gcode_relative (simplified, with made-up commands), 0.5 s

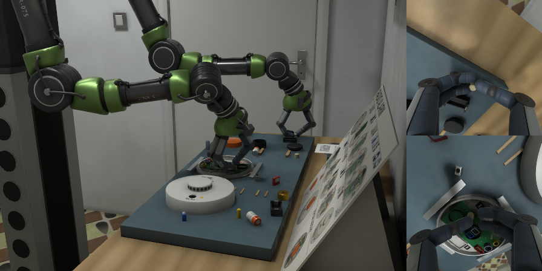R 513 -33 43, 2 1 -100, -58 -82 -1, 8, tips 0 -11 125, 12 14 130, -12 14 130. L 616 326 27, -3 -5 -100, 91 42 -5, 2, tips 0 10 129, 12 -6 129, -12 -11 131. Base. Camera 798 -1022 431, -33 90 -28, 94 33 -3

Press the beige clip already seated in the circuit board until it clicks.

T1 G91 G1 X0.4 Y-3.4 Z16.3 A-0.3 B0.4 C-0.6 S23.3
T1 M100 (thumb) 0.0 -5.2 3.3
T2 G91 G1 X-2.9 Y-10.7 Z13.6 A0.0 B0.0 C0.0 S0.0
